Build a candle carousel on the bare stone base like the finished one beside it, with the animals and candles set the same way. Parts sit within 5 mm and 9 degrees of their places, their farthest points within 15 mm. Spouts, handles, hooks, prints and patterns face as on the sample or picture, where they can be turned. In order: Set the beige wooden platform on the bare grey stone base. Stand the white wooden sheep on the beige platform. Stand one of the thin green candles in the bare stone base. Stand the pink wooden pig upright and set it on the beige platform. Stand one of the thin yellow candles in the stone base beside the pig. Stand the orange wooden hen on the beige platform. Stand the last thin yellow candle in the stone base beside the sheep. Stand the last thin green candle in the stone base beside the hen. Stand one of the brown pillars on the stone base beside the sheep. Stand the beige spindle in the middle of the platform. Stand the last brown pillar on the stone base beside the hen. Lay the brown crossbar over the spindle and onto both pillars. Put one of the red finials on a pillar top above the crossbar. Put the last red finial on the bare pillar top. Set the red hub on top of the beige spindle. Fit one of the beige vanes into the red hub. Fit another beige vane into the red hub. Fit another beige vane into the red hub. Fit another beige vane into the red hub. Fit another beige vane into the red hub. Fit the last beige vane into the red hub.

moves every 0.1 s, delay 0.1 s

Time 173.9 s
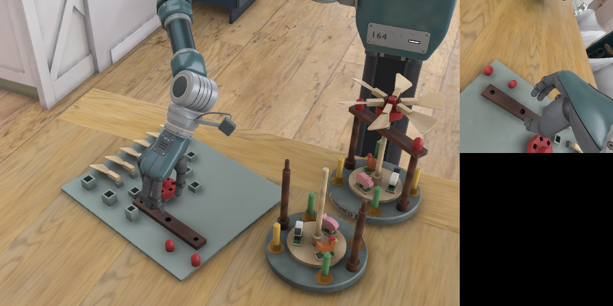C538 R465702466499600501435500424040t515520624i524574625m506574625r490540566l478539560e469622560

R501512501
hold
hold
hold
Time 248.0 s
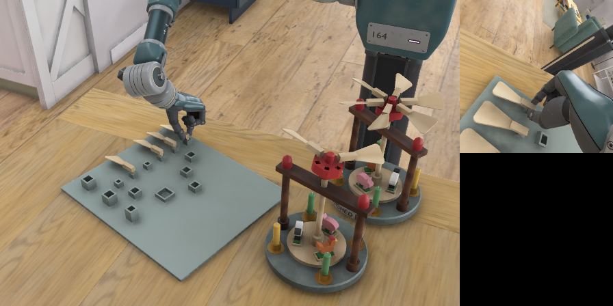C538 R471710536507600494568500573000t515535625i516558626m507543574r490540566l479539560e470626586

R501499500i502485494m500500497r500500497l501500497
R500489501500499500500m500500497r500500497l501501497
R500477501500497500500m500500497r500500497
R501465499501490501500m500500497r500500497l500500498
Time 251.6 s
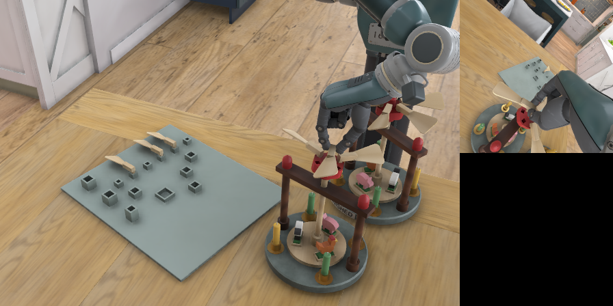C538 R539648440489599497405490531000t515536624i516557625m507545563r490542556l478541551e530580503

R500507501
hold
hold
hold
R500503501502500500500
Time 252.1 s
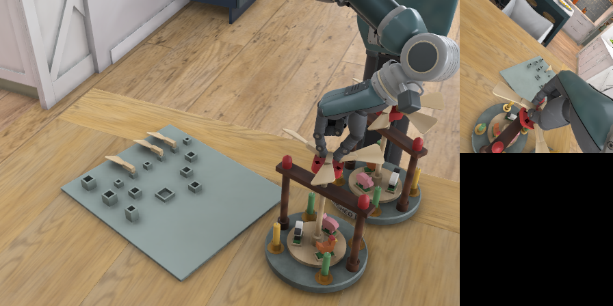C538 R539651440489599497405491530000t515536624i516557625m507545563r490542556l478541551e529582502

R500505500503500499500
R500504500
R500503501
R501502501
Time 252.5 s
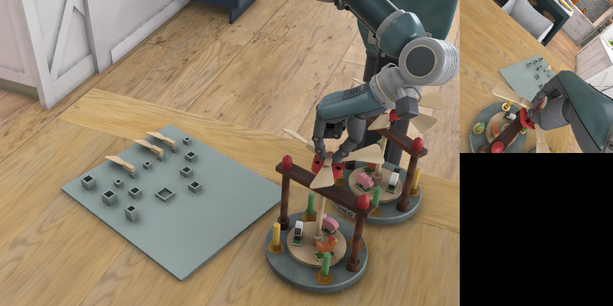C538 R538652440490599499405491530000t515536624i516557625m507545563r490542556l478541551e529583501

R501502501
R501503500
R501503500
R501503501
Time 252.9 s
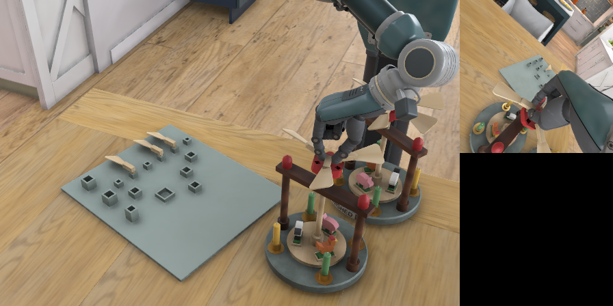C538 R538653440490599499405491530000t515536624i516557625m507545563r490542556l478541551e528583501

R501502501
hold
hold
hold
R501502500501499499500
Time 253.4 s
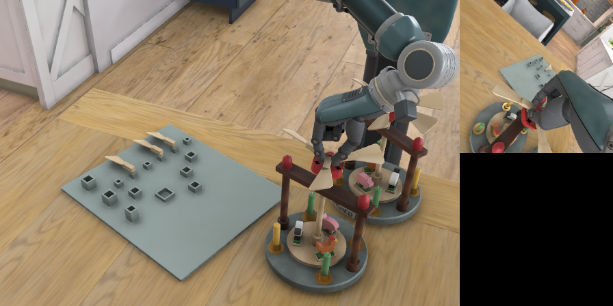C538 R538653440490599499405491530000t515536624i516557625m507545563r490542556l478541551e528583501

R500503500501498499500
R500503500502498498500
R500503500502498498500
R500504499502497498500
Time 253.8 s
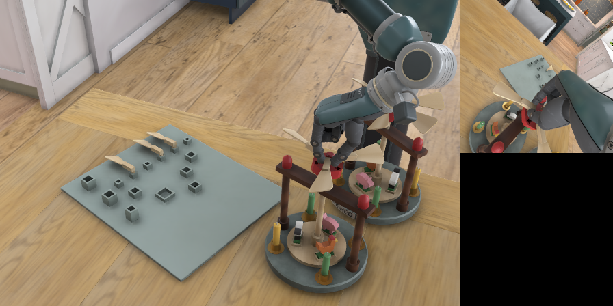C538 R538654440492600501404492528000t515536624i516557625m507545563r490542556l478541551e528584501

R500505499501497498500
R500504499501497498500
R500504500502498498500
R500504500502498498500
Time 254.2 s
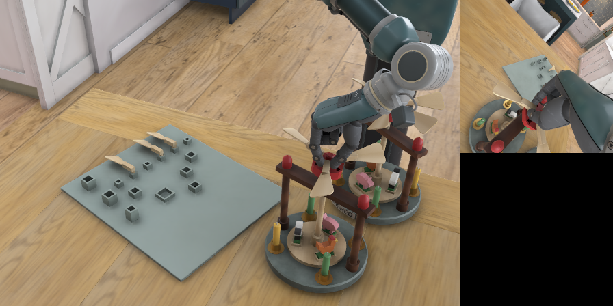C538 R538655439495600503403494524000t515536624i516557625m507545563r490542556l478541551e527585501

R501504500501498498500
R501504500
hold
hold
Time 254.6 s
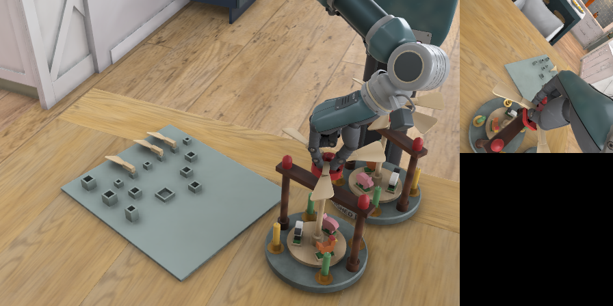C538 R537655439497600504402496521000t515537624i516557625m507545563r490542556l478541551e526585501

R502503501501501500500
R502504501501502501500
R502505501501503501500
R501505502500503501500
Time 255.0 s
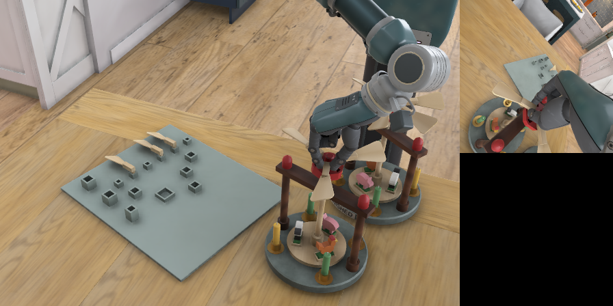C538 R537655439497600505403496523000t515537624i516557625m507545563r490542556l478541551e526586500

R501505501500503501500t501513496i503484494r500501500
R501504501500503501500
R502504501500503501500
R502505502500503501500
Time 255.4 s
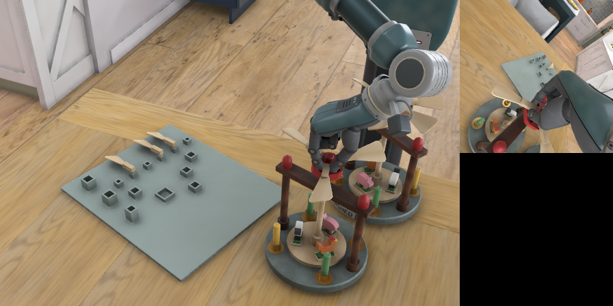C538 R537656439496600505404494527000t515536624i516557625m507545563r490543556l478541551e527587499

R502505501501502501500
R502504501501502501500
hold
hold
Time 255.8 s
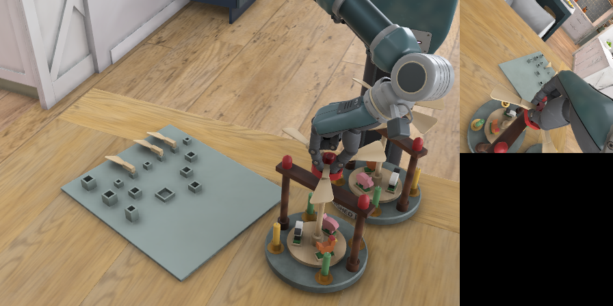C538 R538657439494600506405493530000t515536624i517556625m507545563r490543556l478541551e529588498

R503502501500494500500t501511497i501489496
R504501501500488500500t500504499i500496499
R503500501500491500500t500499500i500501500
R502500502t500499500
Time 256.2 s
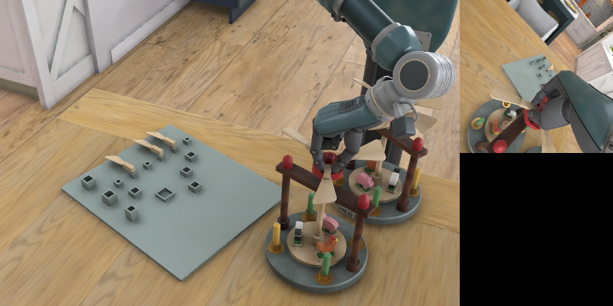C538 R538656439493600505403492523001t514536624i516557625m507545563r490543556l478541551e528586499

R502500501t500498500i500501500
Ri500501500
hold
hold
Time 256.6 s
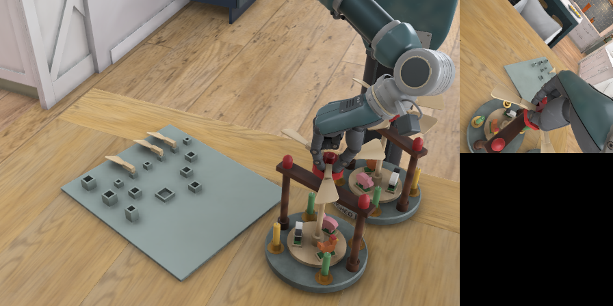C538 R538656439493600505402492520004t515533624i516559626m507545563r490543556l478541551e528586500

R501491500t500499500i500501500
R500482500500499500500t500497500i499504500m500500502r500498502l500499502
R493479505500497500500m500498507r500499504l500499503
R483483512499494500500t500497500i499504500m500499504r500497505
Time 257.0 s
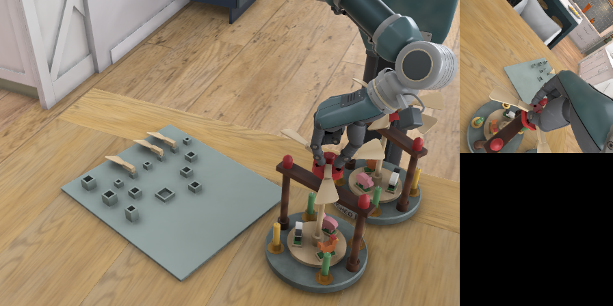C538 R538652439493600505402493519006t514532624i516561626m507545563r490542557l478541552e528584501

R470488520498492500500m499499506r500499506l501499505
R461493527499490499500t501499500m499501504e462483535
R457497530499489499500r500501503l500499504e459486540
R456500531499489500500m500500502r500500502e458492542
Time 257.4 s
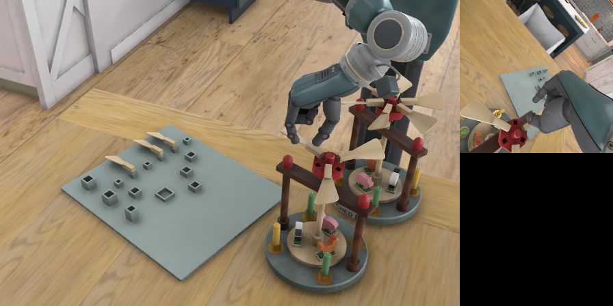C538 R526647446494600503401494508010t515529624i515565626m506544570r490540564l479540557e515577512

R457503530499489500500m500500502e459498544
R458505530499489499500e461502546
R459507530499489499500m500500502l501500501e457512548
R458508530499489499500e456522550
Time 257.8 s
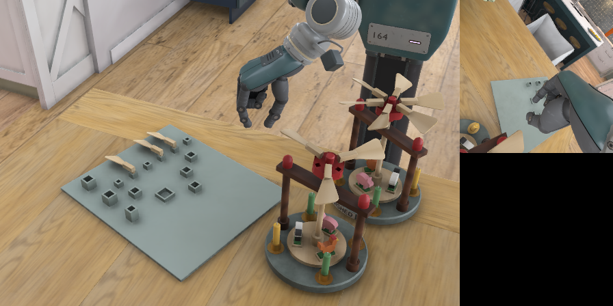C538 R507647460495600500401495491010t515529624i515565626m506544573r490540566l478539559e497576531

R458510530499489499500e458531553
R458511529499489500500e463538553
R459512529499489500500e468544555
R460514529499489499500e474548557
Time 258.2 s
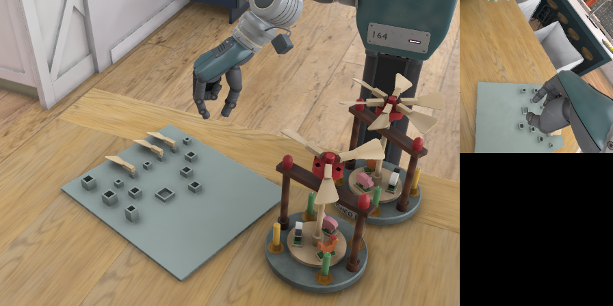C538 R488651473497600498404496474010t515529624i515565626m506544574r490540566l479539560e479589554

R459516530499489499500e482547558
R459517529499489499500
R460519528499489499500
R462522527499489499500
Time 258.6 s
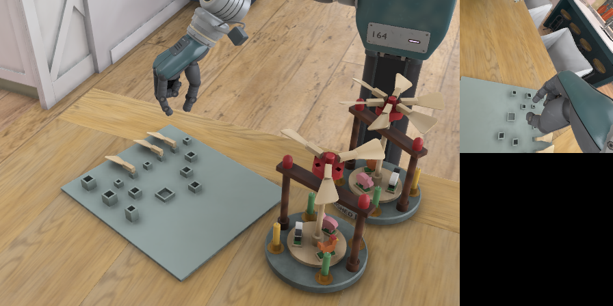C538 R470658485499600496409498458010t515529624i515565626m506544574r490540566l479539560e471609578

R463525527499489499500
R463528526500489499500
R466532524500489499500
R470536521499489499500
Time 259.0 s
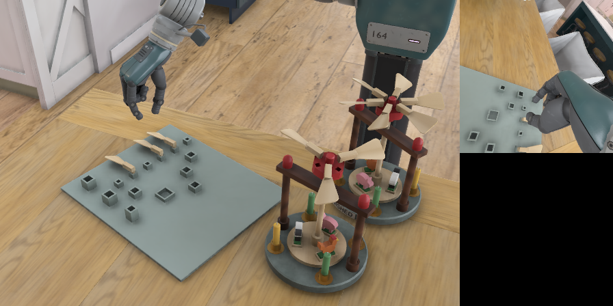C538 R453669497502600495418499443010t515529624i515565626m506544574r490540566l479539560e473624597

R475542517499489499500
R481546513499489499500
R490548507499491500500
R497546502500493500500
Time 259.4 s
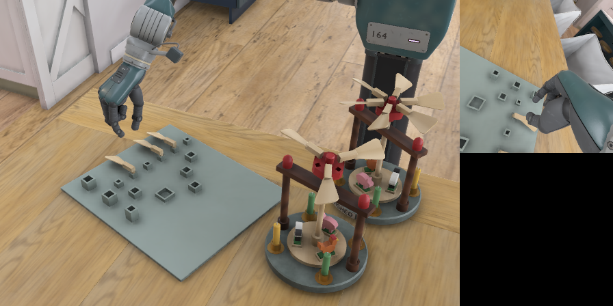C538 R441687505505600495428500430010t515529624i515565626m506544574r490540566l479539560e476630605

R501536499500496500500
R503524498
R503512499
hold
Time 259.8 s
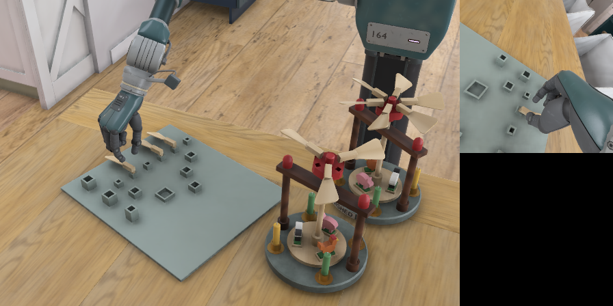C538 R441703505506600495433501426010t515529624i515565626m506544574r490540566l479539560e475628601

hold
hold
hold
R502508500
R502515500500501499500t500502500i500496500
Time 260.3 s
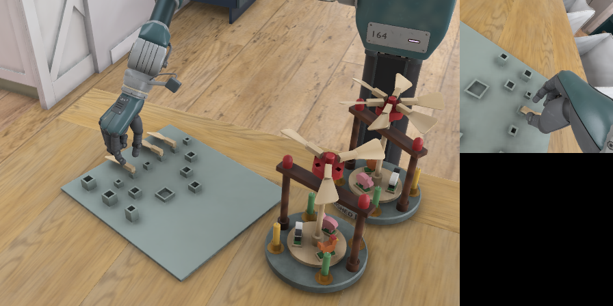C538 R441703505506600495433500426010t515529624i515565626m506544574r490540566l479539560e474628601

R502517500t500504500i501494500
R502514499t500504500i501494500
R502508500t500504500i501494500
Rt500504500i500494500
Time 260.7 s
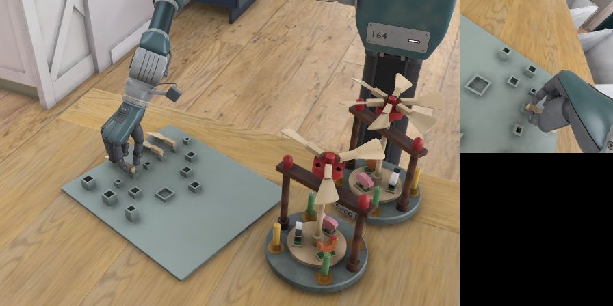C538 R441710505507600495433501426004t515533624i516560626m506544574r490540566l479539560e473627598

Rt500504500i500497500
Rt500504499i501494498l500500499
Rt501510496i502488495m500500497r500500497l500500498
Rt502515494i503483493l500500497
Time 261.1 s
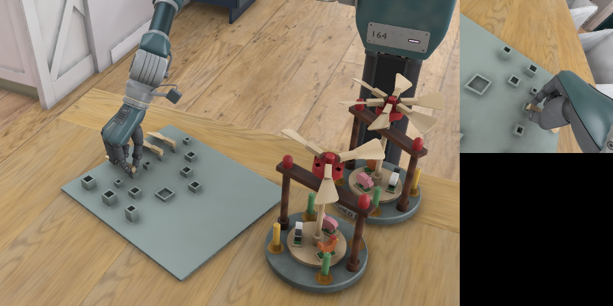C538 R441710505507600495433501426001t515534625i516557626m506544574r490540566l479539560e473627598

R502499500t501515495m500500497r500500497
R502490501t501515495m500500497r500500497l501501497
R501477502500502500500m500500497r500500497
R503463501500505501500m500500497r500500497l501501498
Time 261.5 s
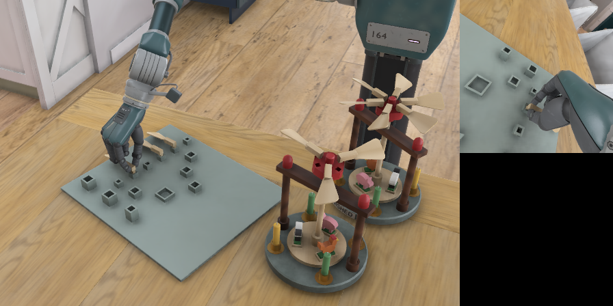C538 R441709505507600495432501426000t515535624i517556626m506544570r490540562l479539556e473628599

R506454499501509502500m500500497r500500497l500500498
R511450496501511502500
R517451493501511501500t502515495m500500497r500501498l500500498
R523454489501511501500
